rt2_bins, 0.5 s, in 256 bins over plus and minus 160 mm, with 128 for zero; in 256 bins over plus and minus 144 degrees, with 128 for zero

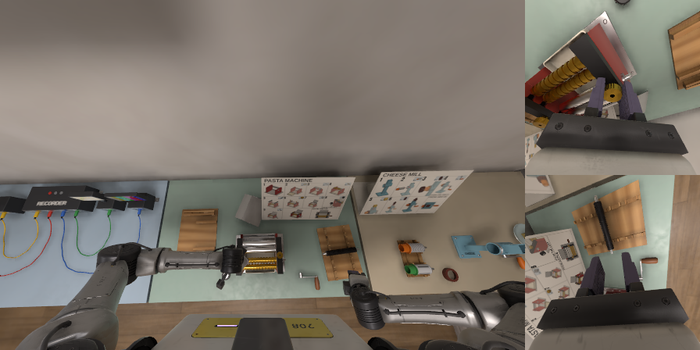R 88 -350 1104, 27 -27 -92, -96 -2 -28, 30. L 161 105 1041, 0 0 -100, 65 76 0, 25. Base. Head 0 69. Camera 216 0 1876, 36 0 -93, 0 -100 0

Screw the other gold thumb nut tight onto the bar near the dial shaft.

0 128 128 128 128 128 128 173 128 128 128 128 128 73 255 128 128 128 128 128
